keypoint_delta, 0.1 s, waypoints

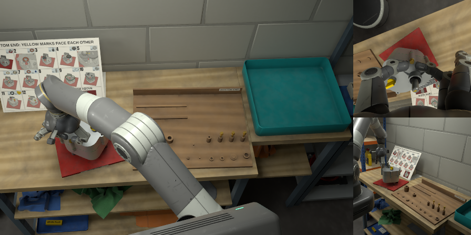R -324 1267 720, 0 100 0, -96 0 29, 13, tips 0 -19 157, 30 111 168, 0 17 160, -30 110 168. Base. Camera 1441, 4 84 54, 100 -4 0

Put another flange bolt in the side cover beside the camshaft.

R500497499504500499496500502t500499500i500513490m500501500r500513490 B500500500
